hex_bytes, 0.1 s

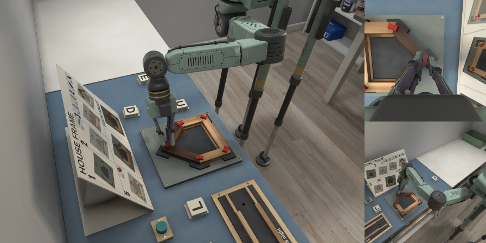R -25 689 586, 14 93 -34, -92 0 -39, 13. Base. Camera 755, 3 72 70, 100 -4 0

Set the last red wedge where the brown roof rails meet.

7F87FE81B800800800FF6800800800
